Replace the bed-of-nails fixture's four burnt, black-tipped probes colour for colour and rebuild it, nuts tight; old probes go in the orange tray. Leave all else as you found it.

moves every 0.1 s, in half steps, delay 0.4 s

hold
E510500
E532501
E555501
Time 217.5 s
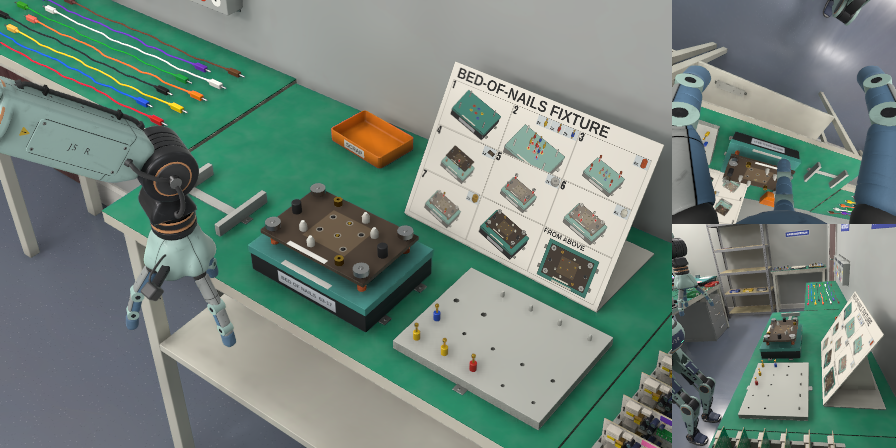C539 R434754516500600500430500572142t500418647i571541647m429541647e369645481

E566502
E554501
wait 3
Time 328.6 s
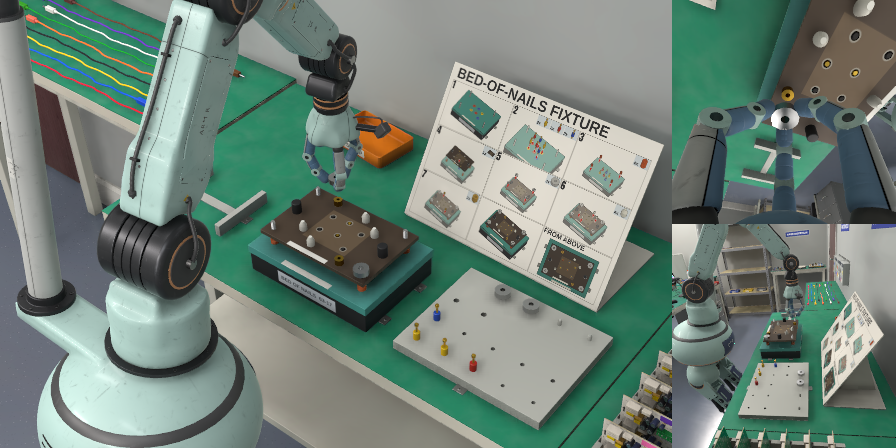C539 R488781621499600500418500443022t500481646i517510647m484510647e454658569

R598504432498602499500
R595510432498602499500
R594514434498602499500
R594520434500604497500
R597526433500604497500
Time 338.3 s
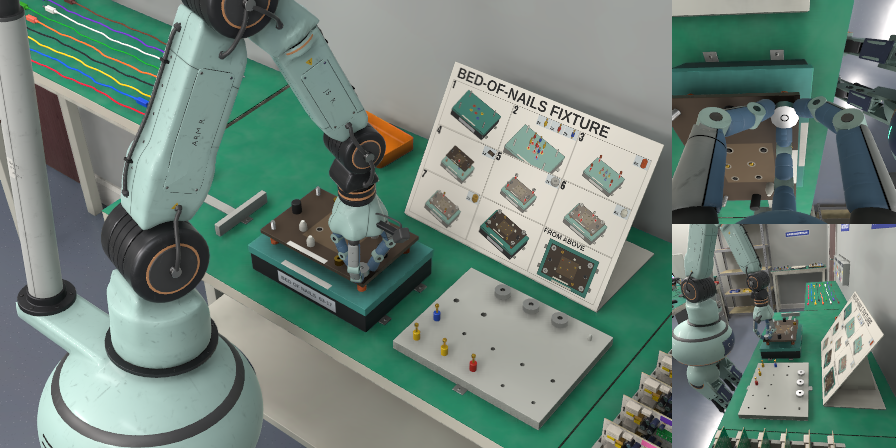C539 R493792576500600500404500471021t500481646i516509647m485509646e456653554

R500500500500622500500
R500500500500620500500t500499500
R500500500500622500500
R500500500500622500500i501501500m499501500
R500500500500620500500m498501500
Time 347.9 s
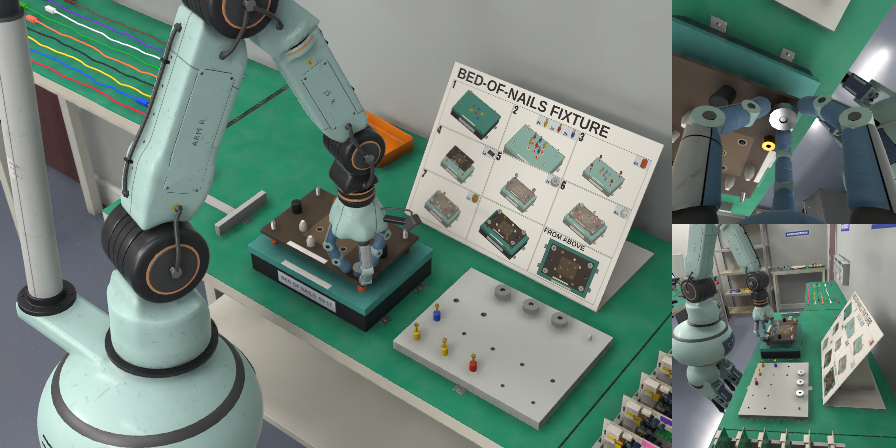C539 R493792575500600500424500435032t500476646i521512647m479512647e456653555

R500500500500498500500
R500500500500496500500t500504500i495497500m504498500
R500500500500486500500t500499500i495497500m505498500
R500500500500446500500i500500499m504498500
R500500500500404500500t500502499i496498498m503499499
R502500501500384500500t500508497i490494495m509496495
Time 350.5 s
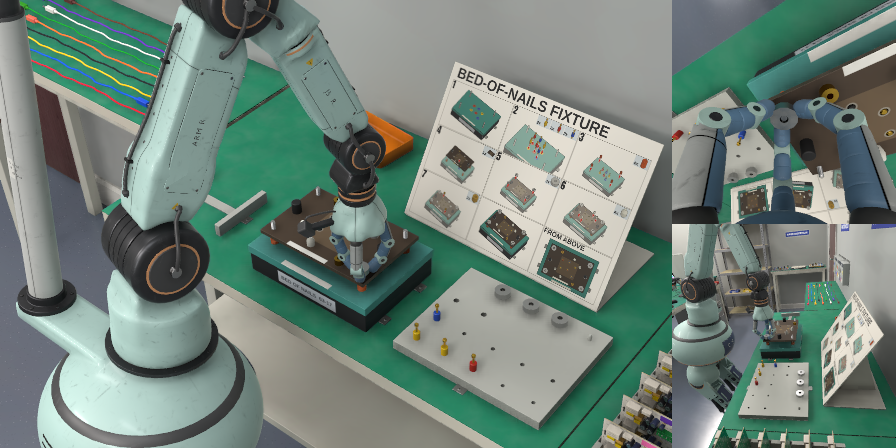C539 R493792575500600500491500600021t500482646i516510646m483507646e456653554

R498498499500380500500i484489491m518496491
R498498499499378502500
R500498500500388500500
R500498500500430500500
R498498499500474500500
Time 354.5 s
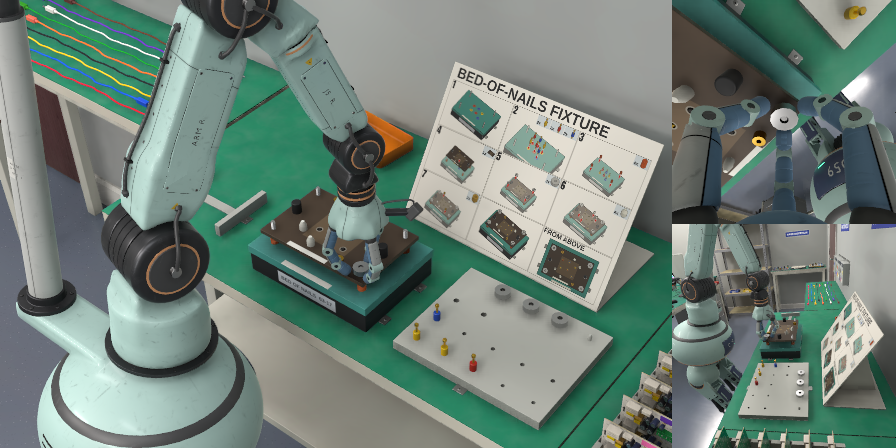C539 R493792575500600500427500432032t500476646i521512646m479512647e456653554

Rt500505500i496498500m504497500
R500500500500498500500
R500500500500496500500i496497500m504497500
R500500500500486500500t500505500i496497500m505498500
R500500500500446500500t500501499i499499499m502499499
R500500500500404500500t500506497i493496496m508496496
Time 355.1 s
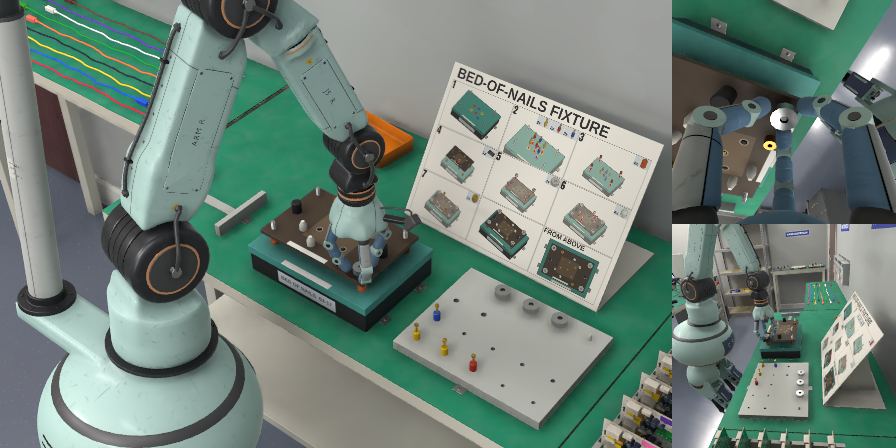C539 R493792576500600500425500434025t500479647i518511647m482510647e456653554

R500500500500382500500t500510495i487492493m514493492
R500500500500380500500t500513494i484491491m517492490
R500500500500380500500i485491492m517492491
R500500500500380500500
R500498500500378500500
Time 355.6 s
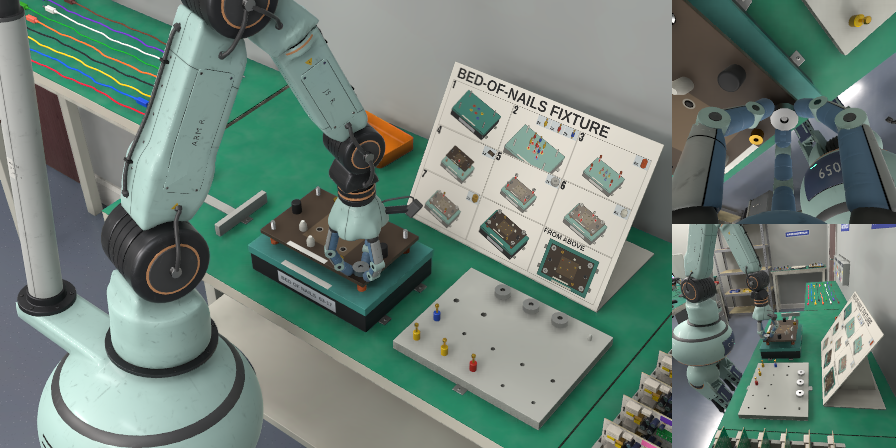C539 R493792576500600500476500403022t500481646i516510646m483509646e456653554

R500498500500378500500
R500500500500380500500
R500498500500378500500
R500498500500378500500
R500500500500380500500
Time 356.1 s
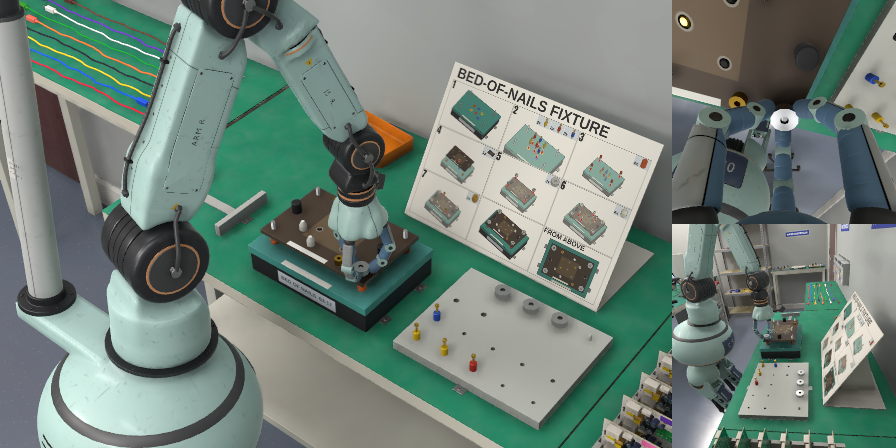C539 R493792576500600500583500445021t500481646i516510646m483508646e456653554

R500498500498380499500
R502498501498380499500
R502500501500378500500
R502498501500378500500
R502498501500378500500
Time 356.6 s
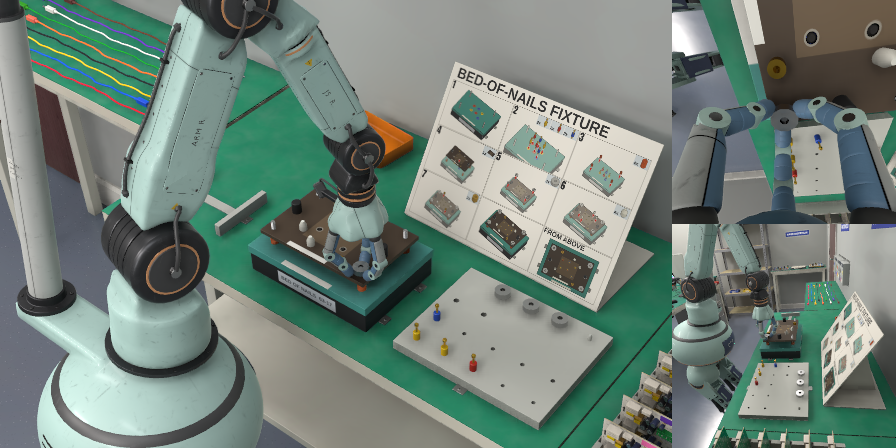C539 R493792575500600500586500551021t500481646i516509646m483508646e456653554

R502500501500380500500
R502498501500380500500
R499498502498380499500
R499500502498378499500
R499498502500378500500
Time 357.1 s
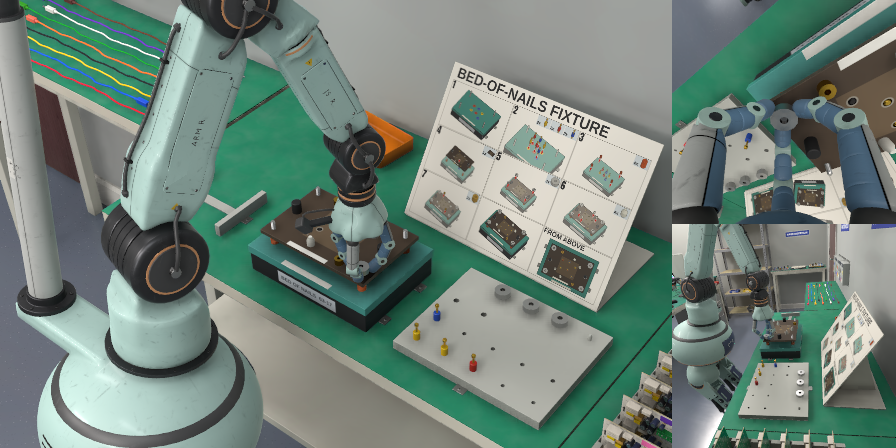C539 R493792575500600500502500600021t500481646i516509646m483508646e456653554

R499498502500378500500
R499500502500380500500
R499498502500380500500
R499498502500386500500m517494492
R499500502500430500500
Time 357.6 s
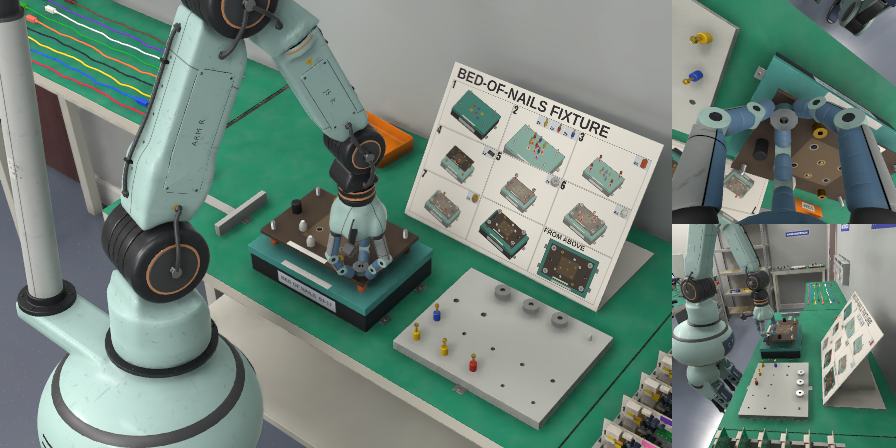C539 R493791575500600500406500535021t500481646i516509646m483508646e456653554

hold
hold
R500498500500500500500
hold
Rt500509496i489494495m513494494
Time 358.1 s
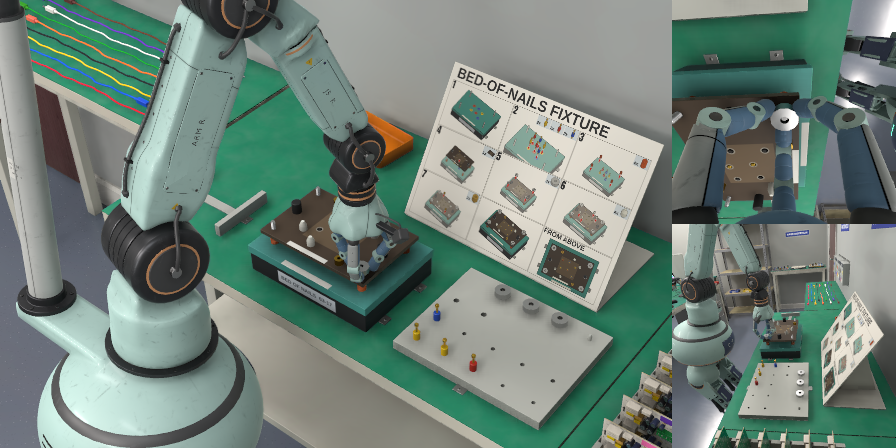C539 R493791576500600500404500470021t500481646i517509646m484509646e456653554

R497500500500506500500t500503499i496498498m504498498
R499500502500518500500t500499500i501500500m499500500
R500500500500554500500t500497500i502502500m497502500
R500500500500592500500t500497500i502502500
R500500500500612500500
R500500500500616500500t500499500
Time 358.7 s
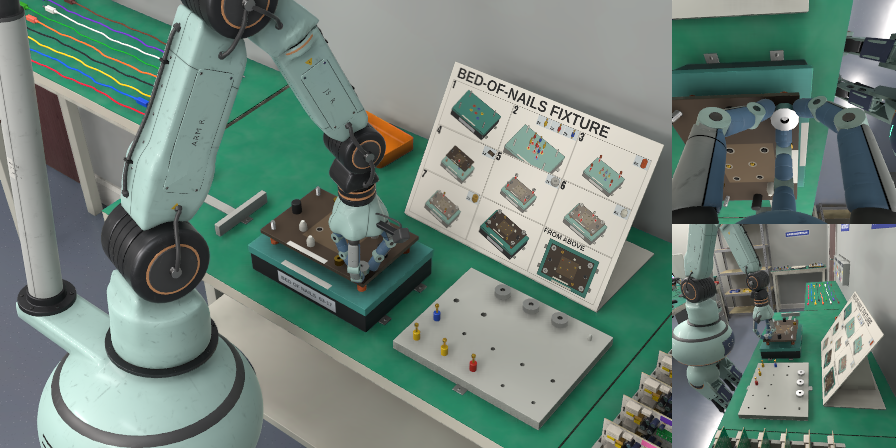C539 R493791576500600500403500476023t500480646i518509646m483509646e456653554

R500500500500616500500t500499500m498501500
R500500500500616500500i501501500
R500500500500614500500t500499500
R500500500500616500500
R500500500502616501500t500499500
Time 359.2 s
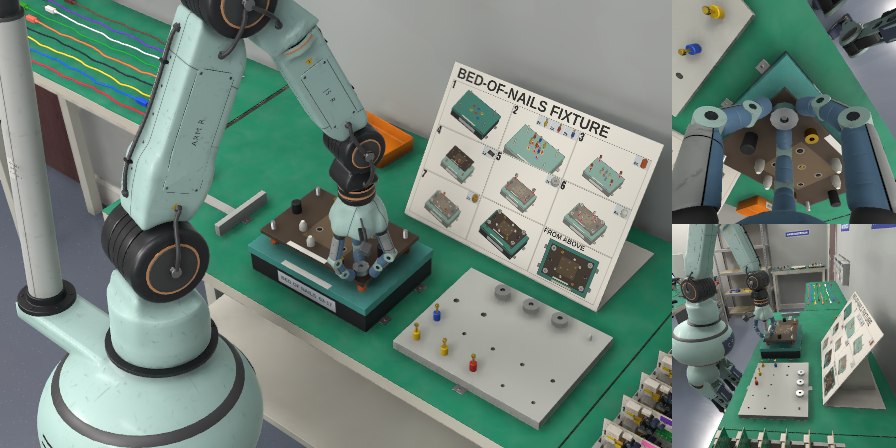C539 R493791576500600500419500559029t500477646i520511646m481511646e456653554

R500500500502616501500
R500500500500616500500
R500500500500614500500
R500500500500616500500
R500500500500616500500
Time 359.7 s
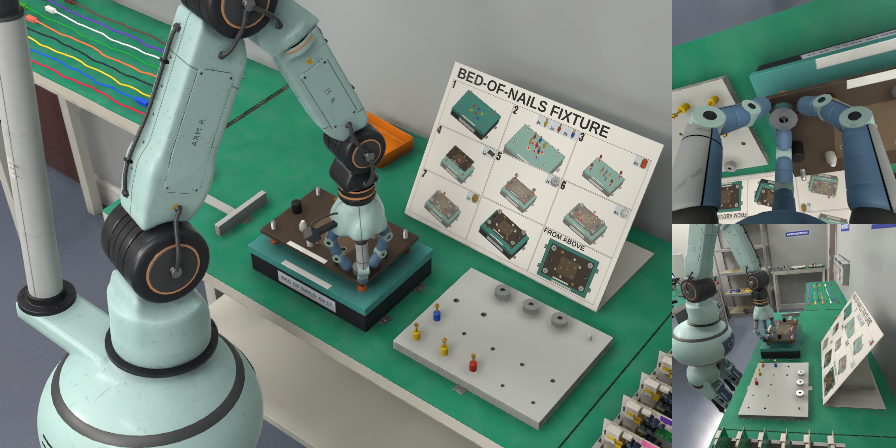C539 R493791576500600500514500599031t500476646i521512646m479512646e456653554

R500500500500614500500
R500500500500616500500
R500500500501618498500
R500500500501616498500
R500500500500614500500
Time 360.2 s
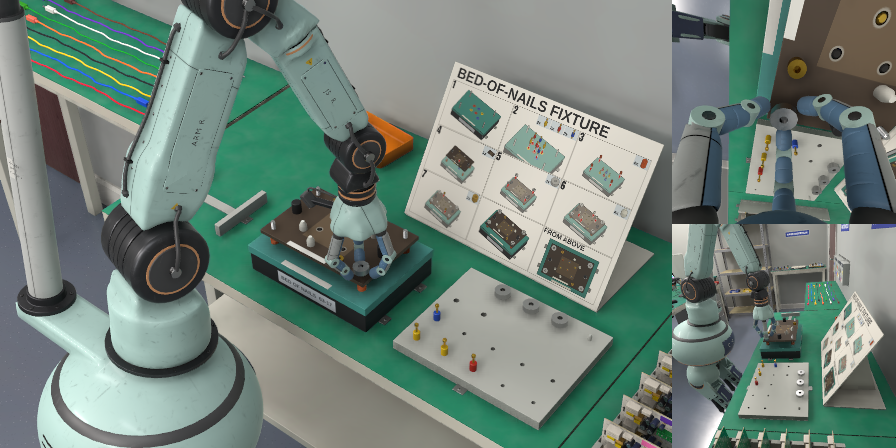C539 R493791576500600500597500526032t500476646i521512646m479512646e456653554

R500500500500616500500
R500500500500616500500
R500500500500608500500
R500500500500568500500
R500500500500526500500
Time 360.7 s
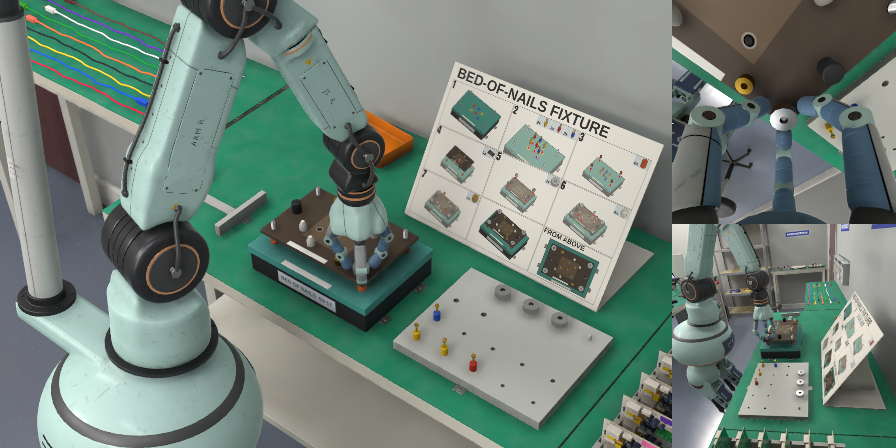C539 R493791576500600500575500434032t500476646i521512646m479512646e456653554

hold
hold
R500500500500498500500t500504500i496498500m504498500
R500500500500496500500
R500500500500496500500t500504500m504498500
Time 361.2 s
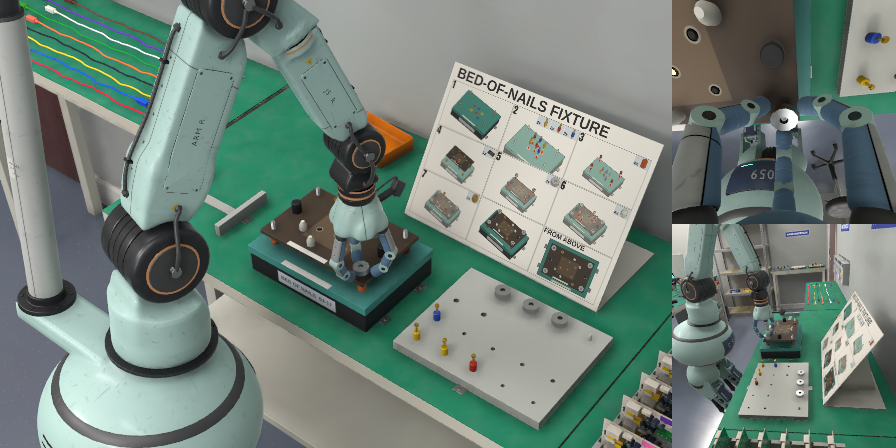C539 R493791576500600500522500402032t500476646i521512646m479512646e456653554

R500500500500486500500t500504500i496498500m504498500
R500500500500448500500t500500501i499500500m501500500
R500500500500408500500t500503499i495497498m505497498
R500500500500388500500t500506497i492495496m509496496
R500500500500384500500
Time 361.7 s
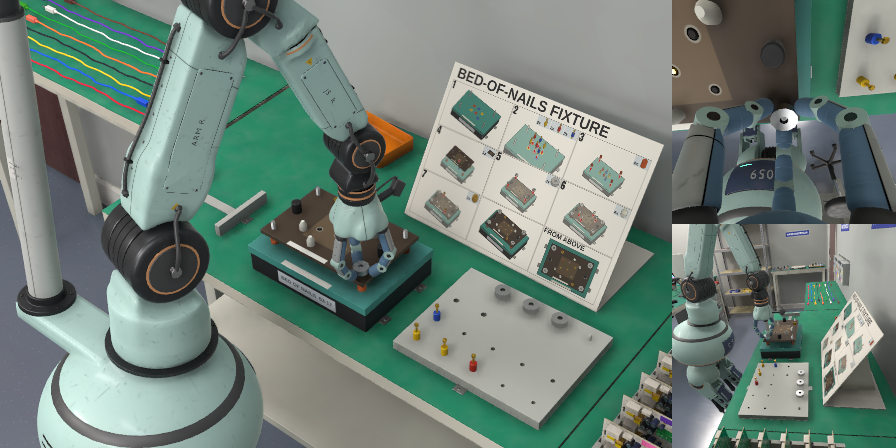C539 R493791576500600500525500403025t500479646i518510647m482510647e456653554

R500500500500384500500i494494496
R500498500500384500500m509498496
R500498500500384500500
R500498500500384500500
R499498502500384500500
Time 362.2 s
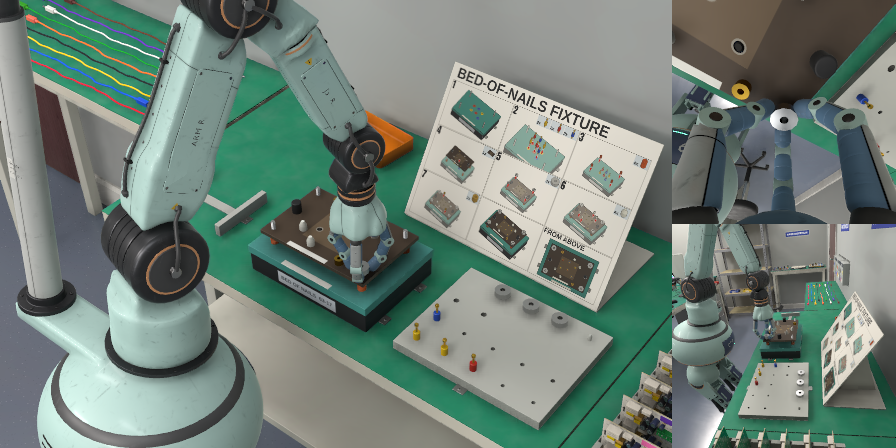C539 R493791575500600500591500459022t500481646i516510646m483508647e456653554

R499498502500384500500
R500498500499384502500
R500498500499384502500
R499498502500382500500
R499498502500382500500
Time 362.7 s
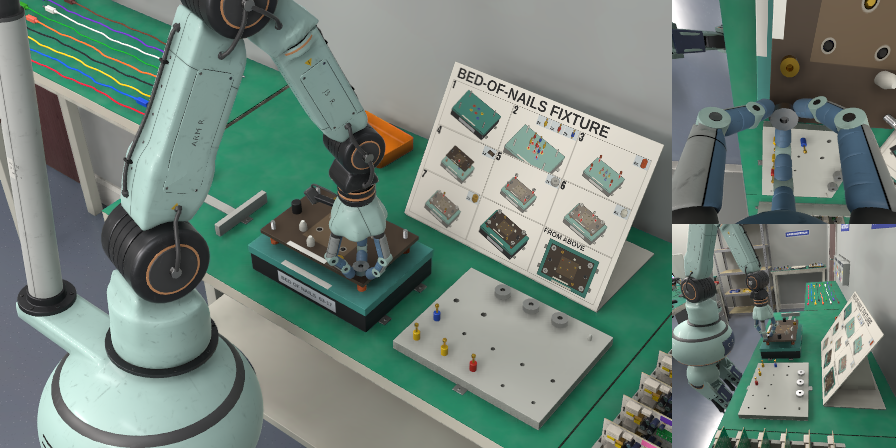C539 R493791575500600501580500560022t500481646i516510646m483509646e456653554

R499498502498384499500
R500498500500382500500
R500498500500384500500m509499497
R500500500500386500500
R500500500500386500500
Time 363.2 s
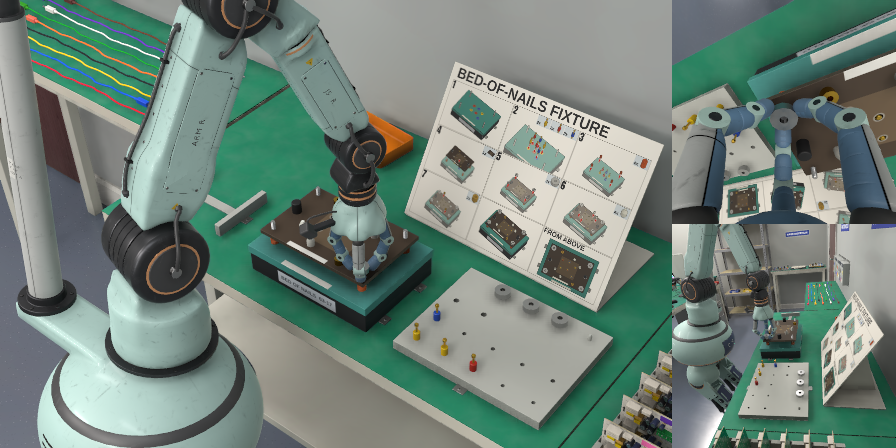C539 R493791576500600500473500596022t500480646i517509646m483509646e456653554

R498500499500384500500
R498500499500384500500
R500498500500392500500
R500496500500432500500i492496497m507497497
R500494500500474500500
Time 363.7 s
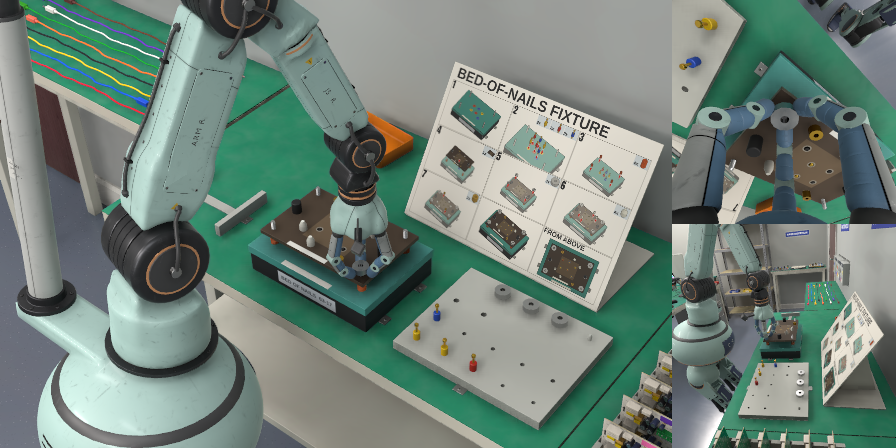C539 R493791576500600500405500532022t500481646i518509646m485510646e456653554

hold
hold
hold
R500494500i491496496m506497497
R500486500
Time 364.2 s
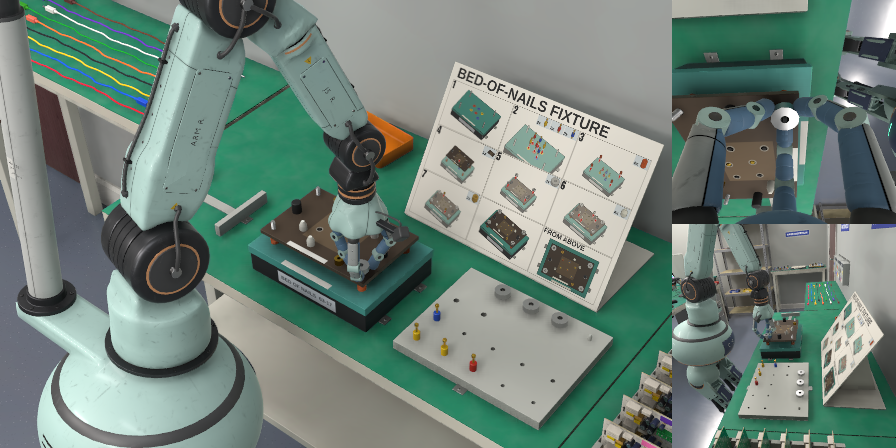C539 R493790576500600500405500470022t500481646i518509646m485510646e455652554

R500480500
R501474498500502500500
R514468495500510500500
R529466492500520500500
R558480484500538500500
R588494477500554500500
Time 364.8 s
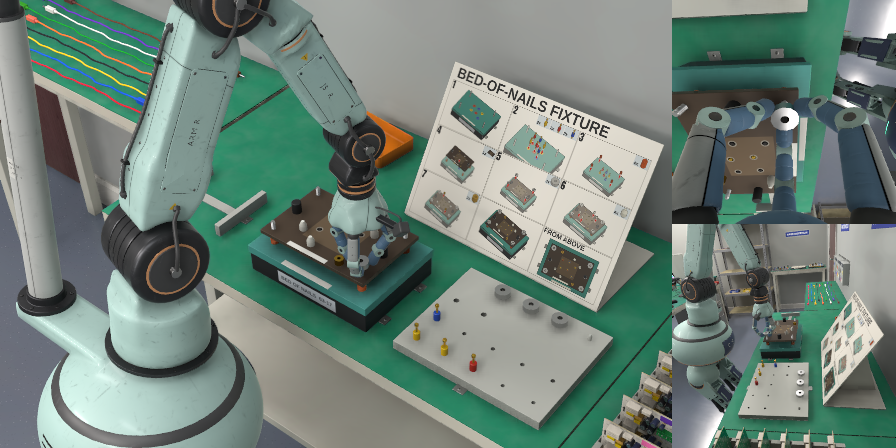C539 R493787576500600500404500471022t500481646i517509646m484509646e452651552

R610508472500574500500
R620518469498590499500
R618524468498598499500
R617526469498604499500
R613526471500604497500
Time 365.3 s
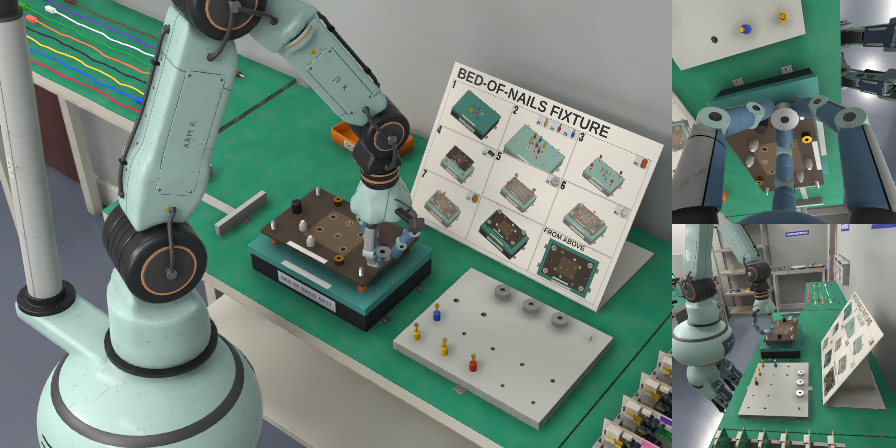C539 R508782572500600500400500504022t500481646i517509646m484509646e459653551

R610526472500604497500
R610526472500604497500
R614526470500606497500
R617528469501604498500
R620528469501598498500
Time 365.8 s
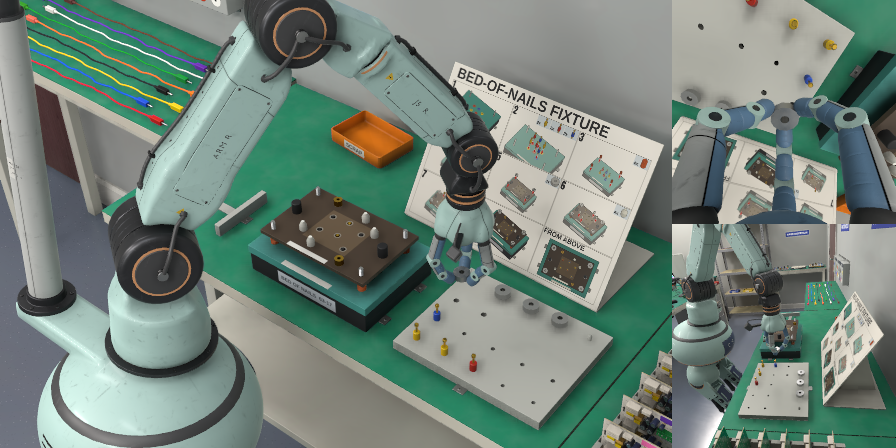C539 R543789563499600500453500588022t500481646i517509646m484509646e481666550

R614532470498586499500
R601538474498570499500
R569542483500550497500
R541544489500532497500i491497496
R518536496501514498500
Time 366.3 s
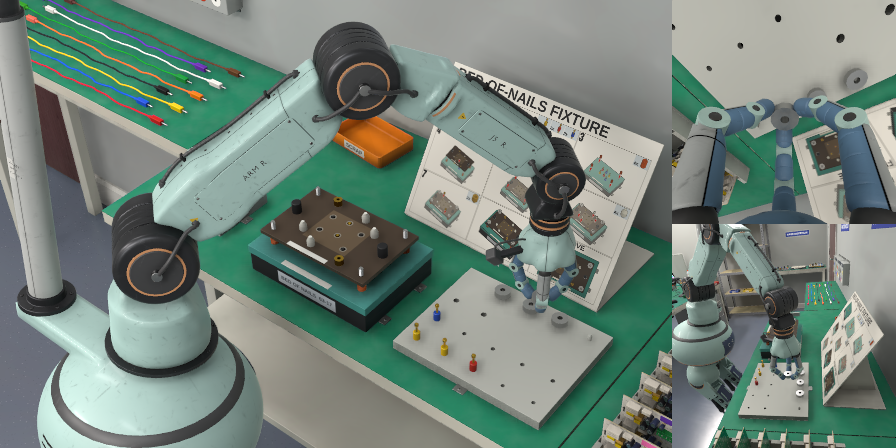C539 R571796555499600500535500594022t500481646i517509646m484509646e501688546

R504530501501504498500
R500524503
R499520502
R500514500
R500510500
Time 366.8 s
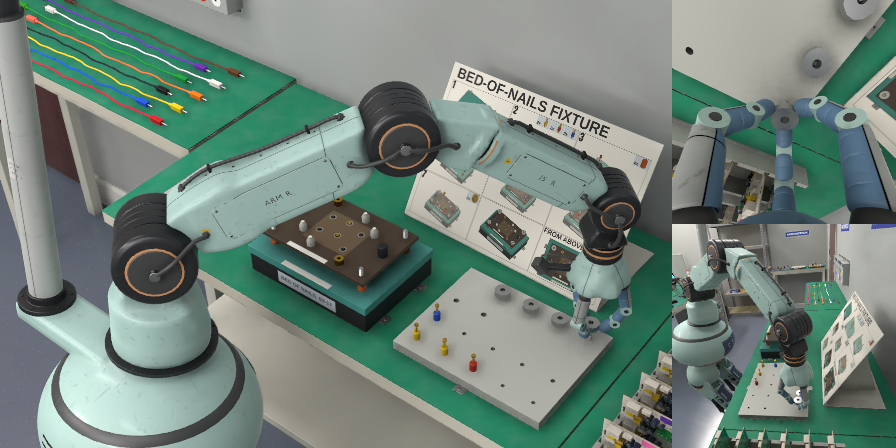C539 R585806552499600500564501577022t500481646i517510646m484509646e509703544

hold
hold
hold
R500500500500498500500t500502499i496498498m503499499
R500498500t500501500i500500501m501500500
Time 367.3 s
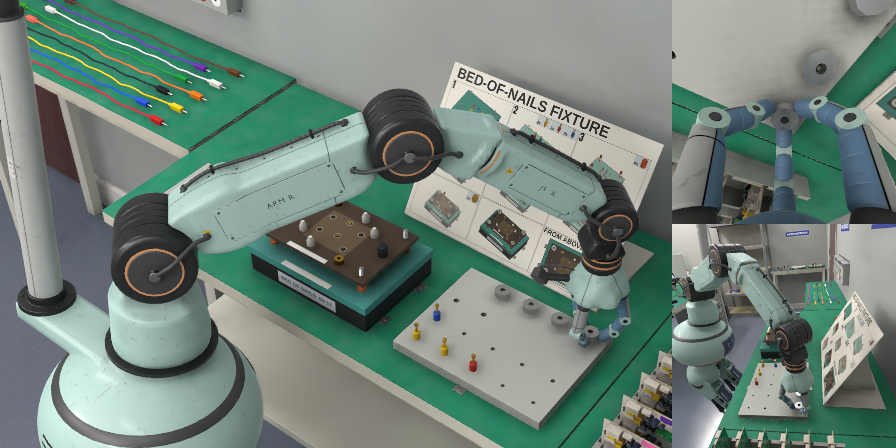C539 R585811552499600500564500577022t500481646i517510646m484509646e510705544

R500488500t500498500i502501500m498501500
R497476500500498500500t500496500i503502500m497502500
R493462502502494501500t500489500i509505499m490506500
R484452508503486502500t500483500i514508500m485509500
R457448517505476506500
R430448529508464509500t500492500
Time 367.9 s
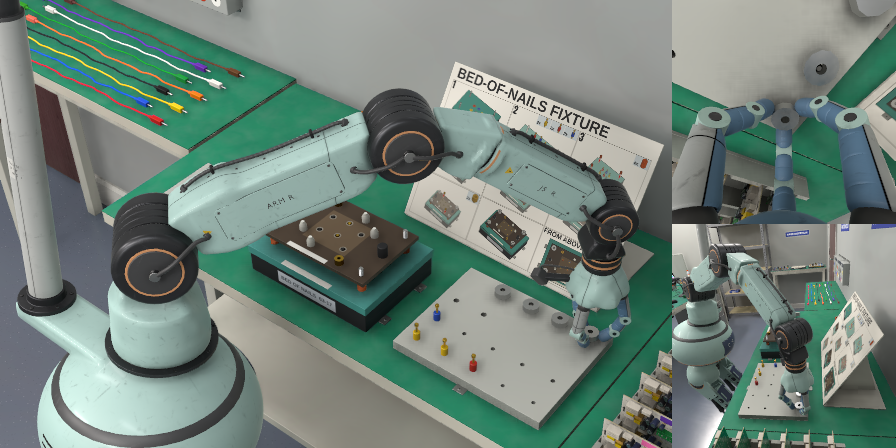C539 R585809552500600500564500577025t500480646i518511647m482510646e509703544

R408456540513452510500
R393466547515442509500
R388470547520436510500
R388472547521432511500
R388472547525430510500
